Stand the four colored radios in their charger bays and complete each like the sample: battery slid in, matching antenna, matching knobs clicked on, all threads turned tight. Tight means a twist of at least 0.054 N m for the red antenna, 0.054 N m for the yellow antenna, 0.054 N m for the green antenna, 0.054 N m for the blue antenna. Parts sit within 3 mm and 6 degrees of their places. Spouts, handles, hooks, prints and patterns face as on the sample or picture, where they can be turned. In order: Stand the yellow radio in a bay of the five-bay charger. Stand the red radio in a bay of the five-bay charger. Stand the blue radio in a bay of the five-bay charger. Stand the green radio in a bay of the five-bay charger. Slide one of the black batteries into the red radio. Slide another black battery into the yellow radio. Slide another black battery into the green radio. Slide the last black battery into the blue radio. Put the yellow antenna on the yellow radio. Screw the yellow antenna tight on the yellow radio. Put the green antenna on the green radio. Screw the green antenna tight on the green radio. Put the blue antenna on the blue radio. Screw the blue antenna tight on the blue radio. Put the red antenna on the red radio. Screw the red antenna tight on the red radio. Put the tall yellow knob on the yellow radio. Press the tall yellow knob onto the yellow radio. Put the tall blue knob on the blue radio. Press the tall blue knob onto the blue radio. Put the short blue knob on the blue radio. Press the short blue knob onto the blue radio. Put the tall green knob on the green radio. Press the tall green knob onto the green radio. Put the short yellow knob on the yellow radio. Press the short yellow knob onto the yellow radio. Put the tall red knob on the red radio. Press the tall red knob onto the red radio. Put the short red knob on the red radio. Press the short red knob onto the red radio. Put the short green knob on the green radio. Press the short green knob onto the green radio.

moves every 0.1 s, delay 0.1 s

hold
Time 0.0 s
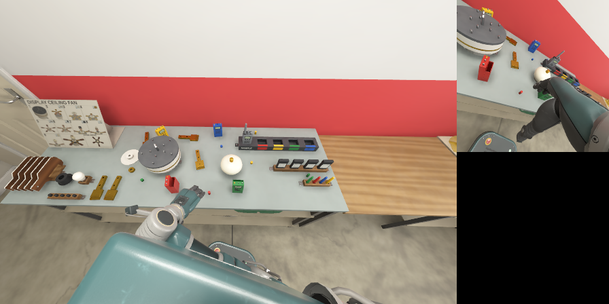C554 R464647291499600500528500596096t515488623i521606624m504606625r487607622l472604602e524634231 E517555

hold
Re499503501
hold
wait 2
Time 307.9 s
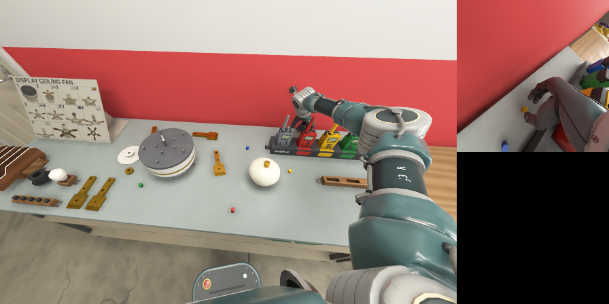C549 R587634402477597508594520526026t515526624i523568626m506567625r490540566l479539560e589556311 E491550

R495513500
R497507499
hold
R500499498
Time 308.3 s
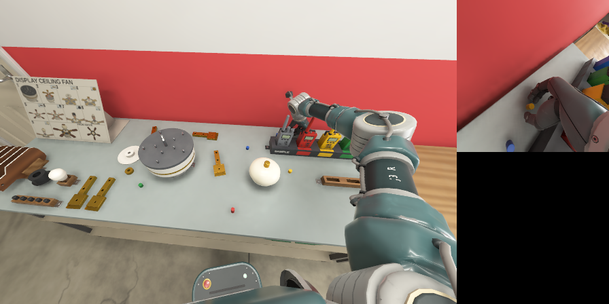C549 R585639402477597508594520527026t515526624i523568626m506567625r490540566l479539560e586560312 E491550

hold
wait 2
Rt500505500i500494500m500495500
hold
Ri500493499m500495500
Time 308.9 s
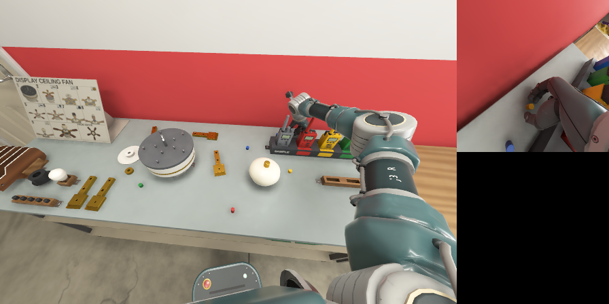C549 R585640402477597508594520527024t515527624i523567626m506566625r490540566l479539560e587560312 E491550

Rt500504500i500493499m500495500
Ri500494500m500495500
Rt500503500i500496500m500495500
Rt500504500i500495500m500495500
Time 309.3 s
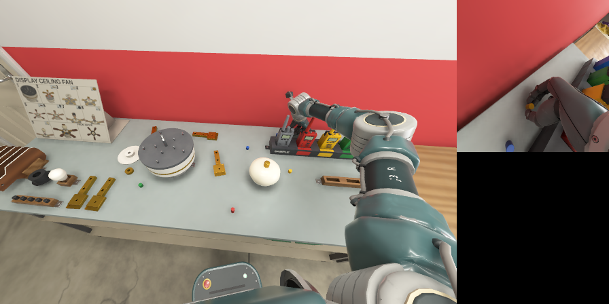C549 R585640402477597508594520527011t515533624i524558625m506559625r490540566l479539560e587560312 E491550

Rt500499500i500499500m500494500
Rt500503499i500498499m500498499
R499499499t500510497i499496498m499497498r500500498l500500498
Rt501514496i499495498m499497497r500500497l501500497
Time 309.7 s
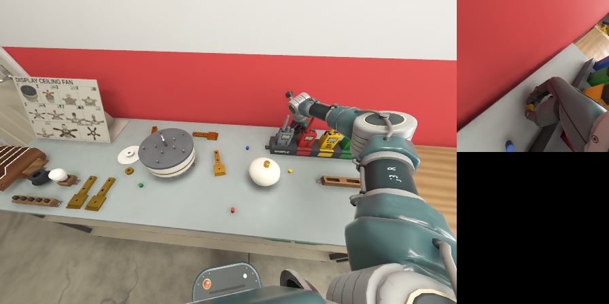C549 R585639402477597508594520527008t515532625i524556626m507555626r490540566l479539560e587560312 E491550

Rt501512497r500500497
Ri499494498m500495498r500500497l501501497
Rm500495498r500500497
Rt501510497r500500497l500500498
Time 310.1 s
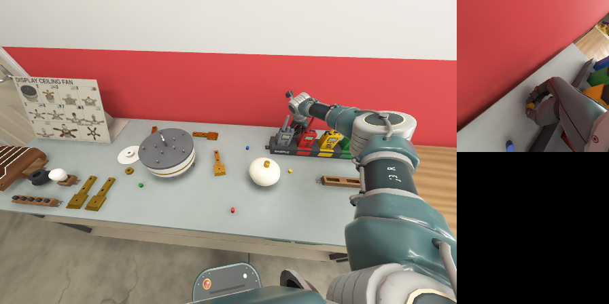C549 R585639402477597508594520527005t515535624i524556625m506556625r490540563l479539556e586560312 E491550

Ri498493498r500500497l500500498
Rt501511496l500500498
Rm500494497r500501497l500501498
Ri498493497l500501498
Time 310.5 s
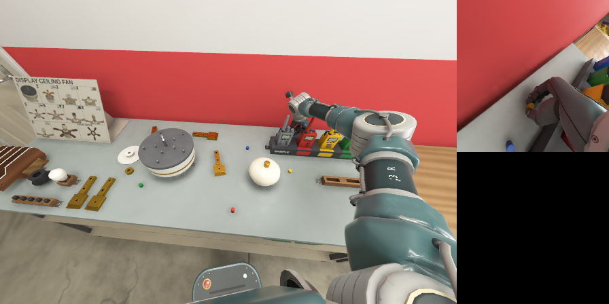C549 R585639402477597508594520527005t515535624i524556626m506556625r490540559l479540554e586560312 E491550

Rt501512496
Ri498492497r499501499l500501499
R499497498l500501499
R500487498500499500500t501513496r500501499
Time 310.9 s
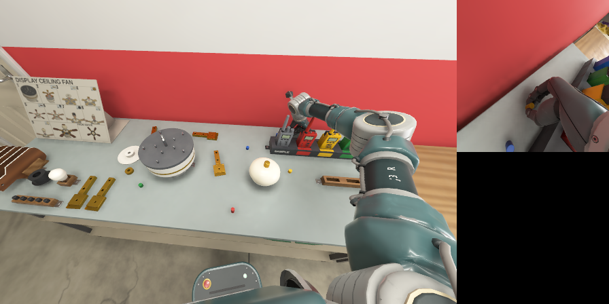C549 R585639402477597508594520527005t515535624i524556625m506555625r490541557l478541552e586560312 E491550

R502474497500498500500r500501499
R502459497500494498500r500502499
R501449497499490497500t501513496m499493497
R501441497499487497500i498491497e511474492
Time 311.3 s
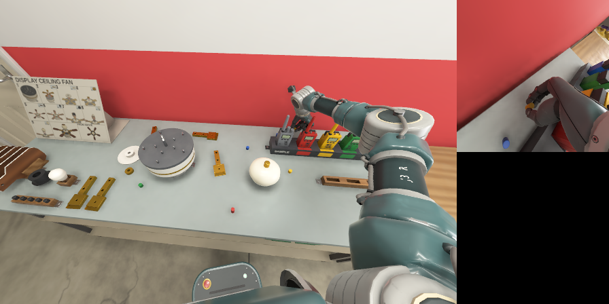C549 R586630401478597507593519530005t515536624i524556626m506556625r490542556l478542551e590555310 E491550

R502437495499487497500e512473489
R504435493500487496500e512473488
R506435491500486496500
R510437488499486496500
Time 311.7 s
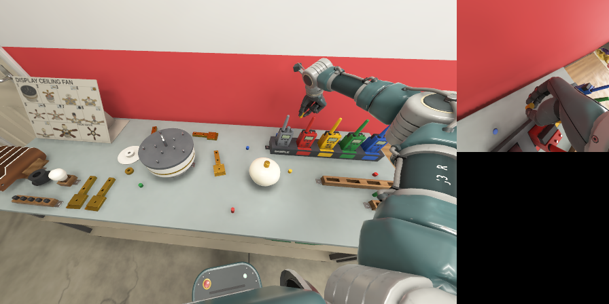C549 R588604400482598502587515547005t515535624i524555626m505555625r490543556l478542551e596543305 E491550

R513439484499486497500
R518443479500486497500
R524448473501486496500e522488472
R532460465501487496500
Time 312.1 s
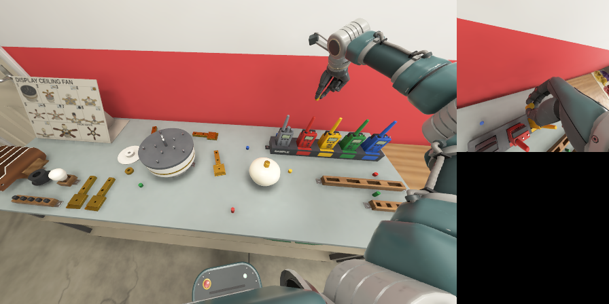C549 R594578394487599498576511564005t515535624i524555626m505555625r490543556l478542551e603536297 E491550

R537475460501487497500
R537503462501486497500
R532529467501486496500
R521549477501486496500
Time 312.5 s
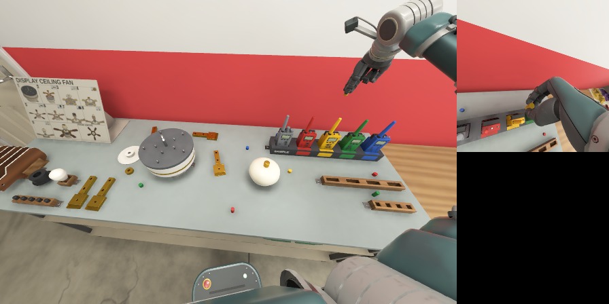C549 R609568380493600499562506578005t515535624i524555626m505555625r490543556l478542551e615539281 E491550

R511557486501487496500
R504557492501488497500
R501551495501489497500
R500538497501493498500
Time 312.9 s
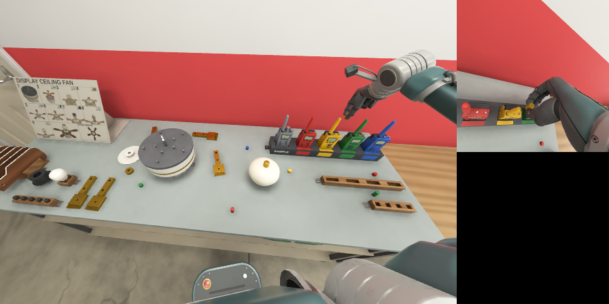C549 R616591373498600499546502589005t515535624i524555626m505555625r490543556l478542551e622548269 E491550

R500525498501497499500
R499512498501499500500
hold
R499499499i498490496m500495497
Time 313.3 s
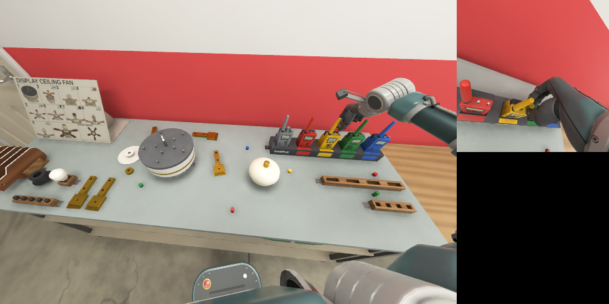C549 R616603372500600500540500592005t515535624i524555626m505555625r490543556l478542551e622551267 E491550

hold
hold
hold
R496499499e500506501
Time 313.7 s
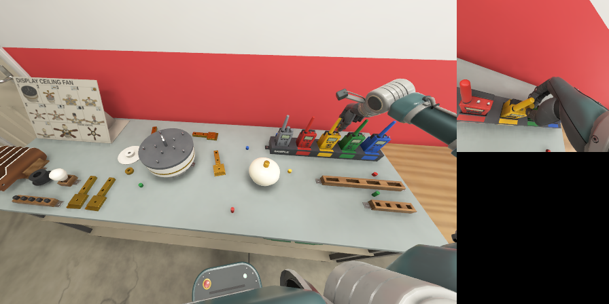C549 R616603372500600500540500592004t515535624i524555626m505555625r490543556l478542551e622551267 E491550

R494500499
R494502498
R495502498500499500500
R497504498
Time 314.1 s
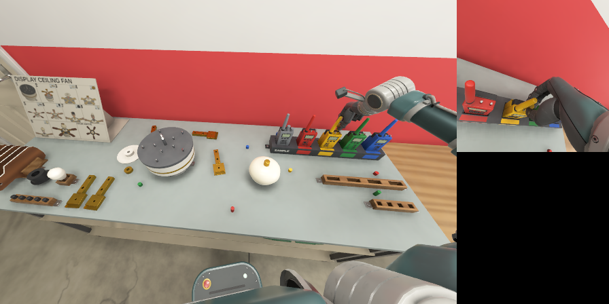C549 R615602372500600500540500592004t515535624i524555626m505555625r490543556l478542551e622551267 E491550

R499505499
R499505499
R499505499
hold
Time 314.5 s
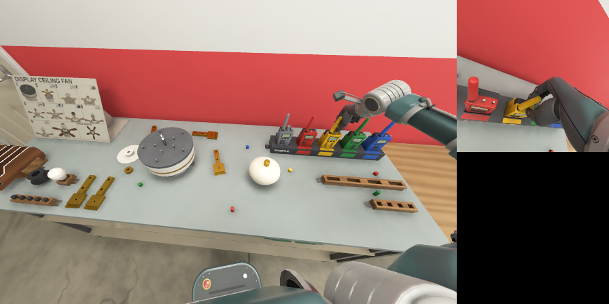C549 R614604372500600500539500592004t515535624i524555626m505555625r490543556l478542551e622551267 E491550

hold
hold
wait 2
R499502499
R499503499
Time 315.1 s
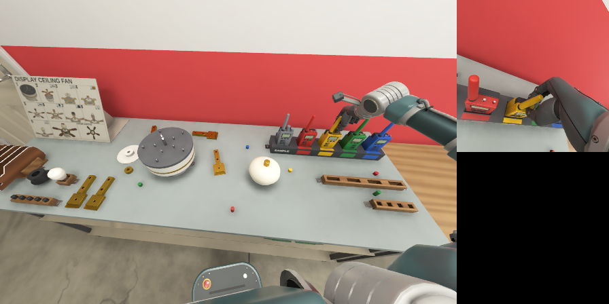C549 R614605372500600500539500592004t515535624i524555626m505555625r490543556l478542551e622551267 E491550

R499502499
hold
hold
Rt501507498i499495498m500498499
Rt501500500i500500501m500500501
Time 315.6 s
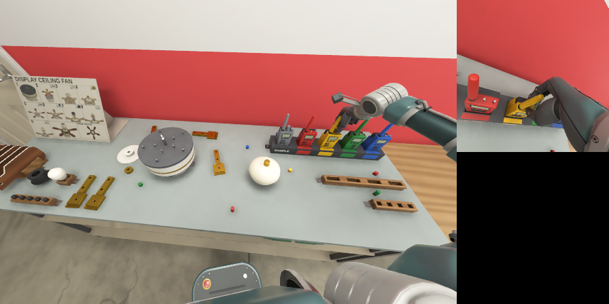C549 R614606372500600500539500592004t515535624i524555625m505555625r490543556l478542551e622551268 E491550

Rt500499500i500501500m500501500
R499500499t500499500i500502500m500502500
R499497499t500498499i500502499m500503499
R499492498t500498500i500503500m500503500
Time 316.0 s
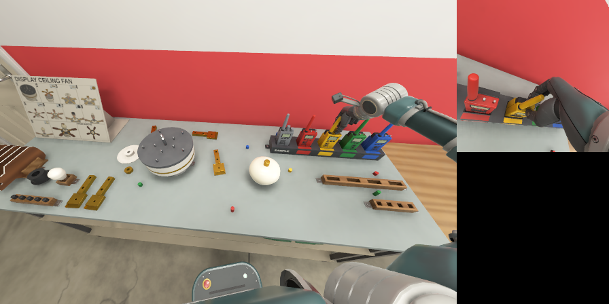C549 R614606372500600500539500592008t515533624i524557626m505557625r490543556l478542551e622551268 E491550

R499488498t500493500i500509500m500509500r500498504l500499503
R499487498t500494501r500499503
R500487500t500497501r500498507l501498506
R501489503498500500500m501502500r500499504l500499503
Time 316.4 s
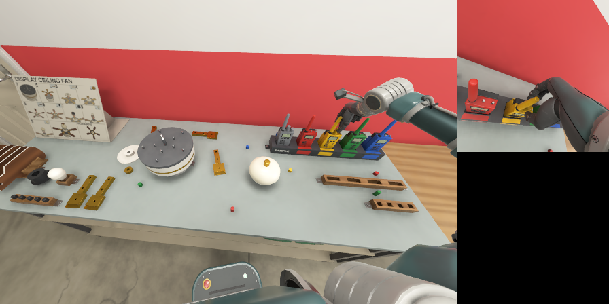C549 R614602372500600500539500592023t514527624i524565626m505565625r490542559l478541554e622551267 E491550

R503493507496500500500r500500504l500500503
R505497510495500500500r500500502l500500502
R506500510494500500500r500500502
R506503508495500500500r500500502
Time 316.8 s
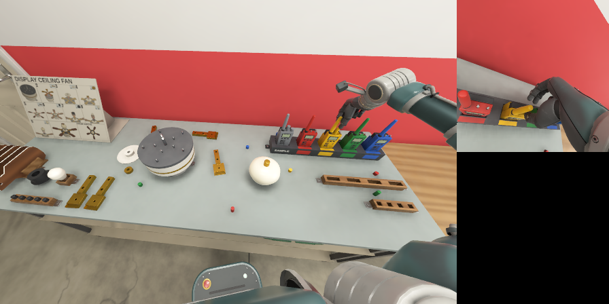C549 R617600376500600494539506592023t514527625i524566626m506566625r490541564l478540558e621549272 E491550

R503505504r500500502l501500501
R501508500r500499501
R500509498
R500511497l500499501
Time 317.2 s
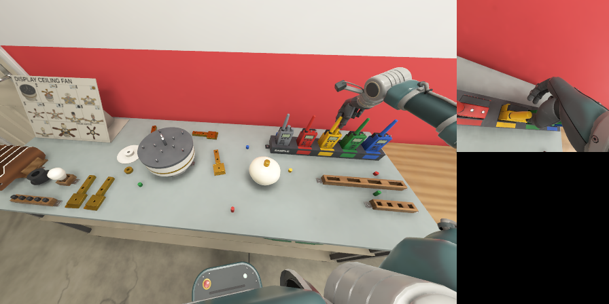C549 R618602378500600491539509592024t514527625i524566626m506566625r490541566l479540559e619549276 E491550

R500514498t501500500
R501517498t502499500
R502519498
R502522497
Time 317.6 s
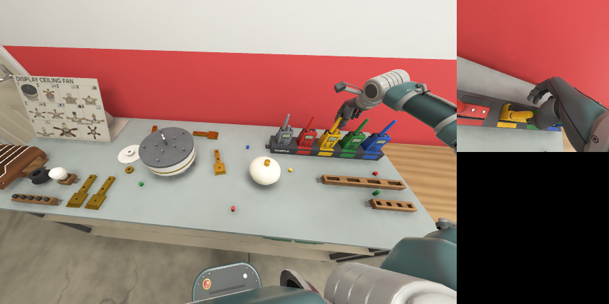C549 R618603379499600491539508592024t513527624i524566626m506566625r490540566l478539560e620549278 E491550

R502525497
R503527497t503500501
hold
Rt504499502
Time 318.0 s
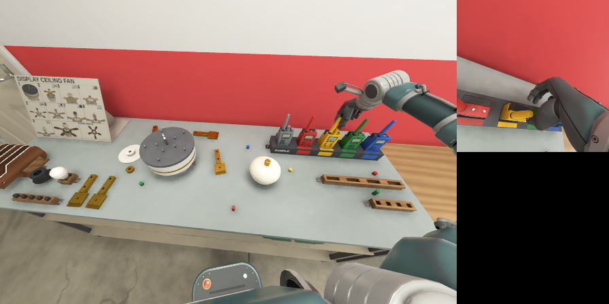C549 R619603380498600491538509592023t513528623i524566626m506566625r490540566l478539560e620549279 E491550

hold
Rt505499502
R503525497t505498502i500502500m500502501
R502515497
R501502498500501497500t506497502m500501500
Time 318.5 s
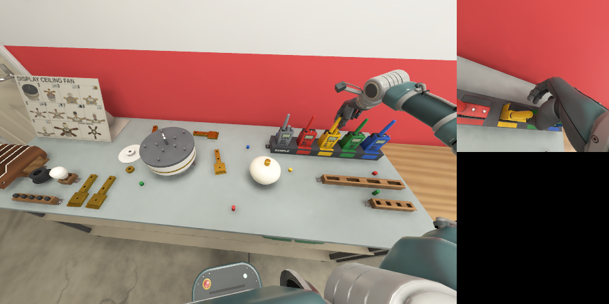C549 R619603380498600491538509592024t514527624i524566626m506567625r490540566l478539560e620549280 E491550

R499484499501503497500e501494497
R495465500502506497500
R485447502502509497500t498500500
R475446506501512497500t496501499
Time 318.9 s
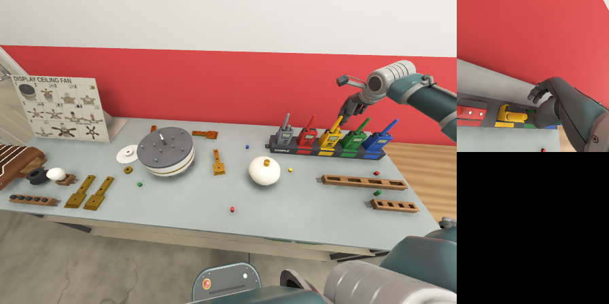C549 R618596378500599490543509590028t519524626i524568626m506568625r490540566l478539560e618546276 E491550

R460462515501513497500
R449483522500514497500e475481535
R444504524500513498500
R445516523500513498500
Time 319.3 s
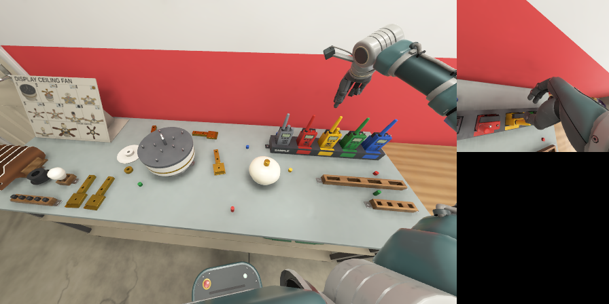C549 R603581384502600491559506581027t515525625i524568626m506568625r490540566l478539560e611540288 E491550

R448528521500514497500
R450533520500514497500
R455540518500513497500
R460546516500513498500e457514534
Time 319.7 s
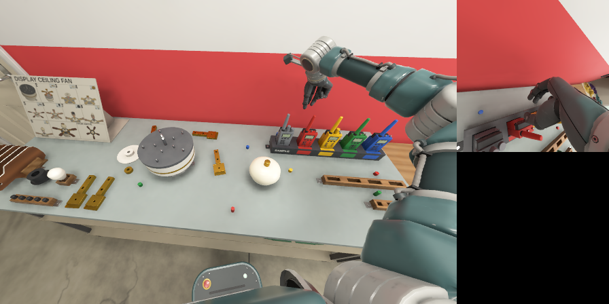C549 R581591393504599490574504567027t515525625i524568626m506568625r490540566l478539560e596539304 E491550

R468552513500514498500
R475554510500513498500
R484554505499512498500
R491548502500510498500
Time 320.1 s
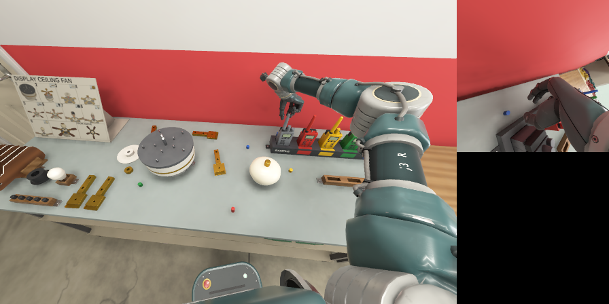C549 R567613399505599488586502552027t515525625i524568626m506568625r490540566l478539560e579547316 E491550

R497536500500507498500
R499524498
R499512498500501500500
hold
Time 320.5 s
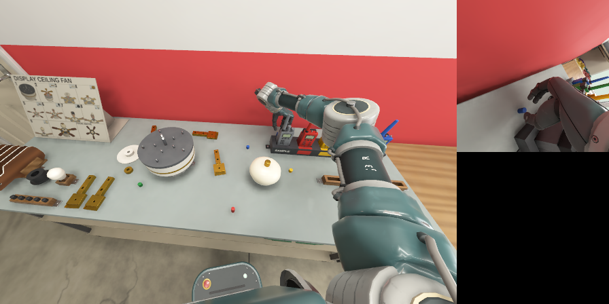C549 R565629400506599487591500542027t515525625i524568626m506568625r490540566l478539560e571557320 E491550

hold
R500498498
hold
hold
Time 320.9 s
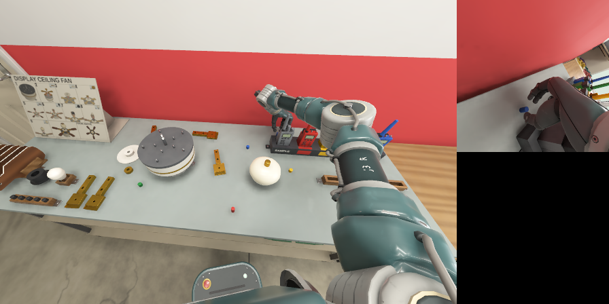C549 R565631400506599487591500542027t515525625i524568626m506568625r490540566l478539560e570558320 E491550

hold
R499508496
R500516494501500500500e499505500
R500518494
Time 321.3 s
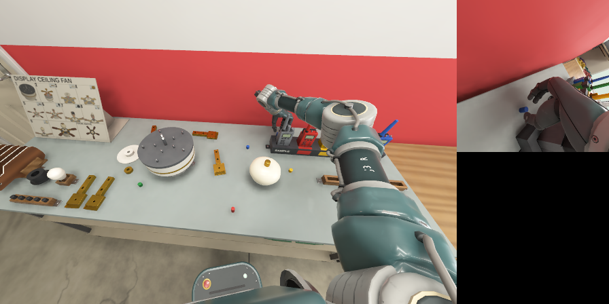C549 R565631400506599487591500542027t515525625i524568626m506568625r490540566l478539560e571559320 E491550

R500513497
R500508498
hold
R499499498
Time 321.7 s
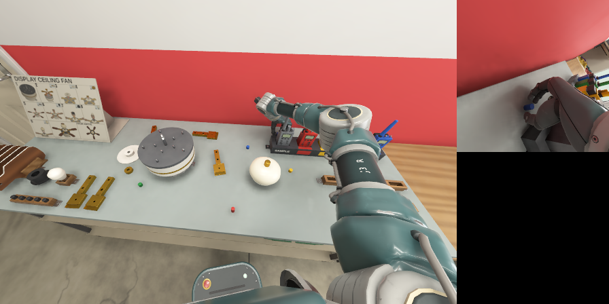C549 R566638398506599488591500542027t515525625i524568626m506568625r490540566l478539560e570561320 E491550

hold
hold
hold
Rt500506500i500494500m500495500
hold
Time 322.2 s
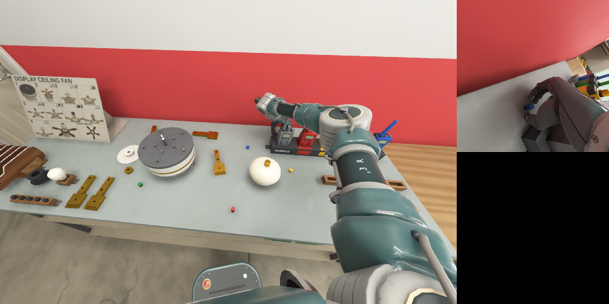C549 R566638398506599488591500542027t515526625i524568626m506568625r490540566l478539560e571561320 E491550

Rt500505500i500494500m500495500
Rt500505500i500494500m500495500
Rt500505500i500494500m500495500
Rt500505500i500493500m500495500
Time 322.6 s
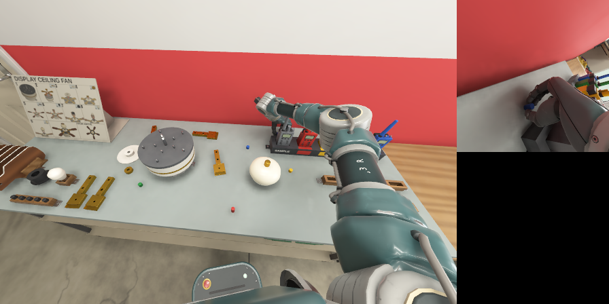C549 R566638398506599488591500542012t515533625i524559626m506560625r490540566l478539560e571561320 E491550

Rt500505500i500493500m500495500
Rt500500499i499499499m500495500
Rt500505498i499496498m500499499
Rt501512496i498494497m500497498r500500499l500501498
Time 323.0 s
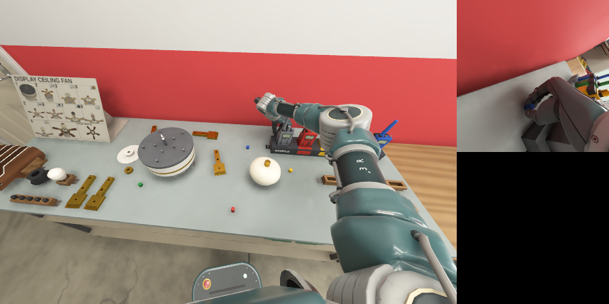C549 R566638398506599488591500542007t515533625i524556626m507556626r490540566l478539560e571561320 E491550

Rt501515496i498492498m499497498r500500497l501500497
Rm499495498l501501497
Rt502512496r500500497l501501497
Rr500500497
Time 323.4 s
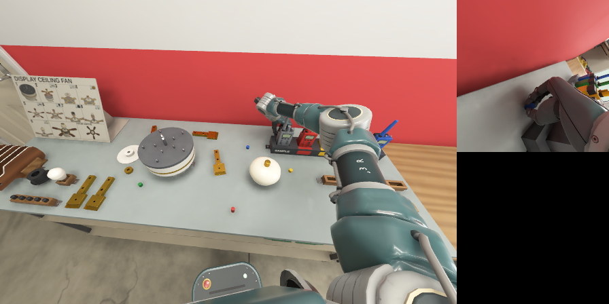C549 R566638398506599488591500542005t514536624i524555626m506557625r490540563l479539557e571561320 E491550

Rr500500497l500500498
R500499498r500500497l500500498
hold
Rr500501497l500501498
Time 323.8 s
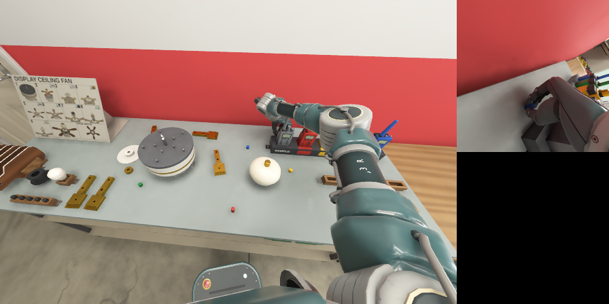C549 R566638398506599488591500542005t514536624i524555626m506556625r490540560l479540554e571561320 E491550

hold
hold
R499486499r499501499l500501499
R498472500
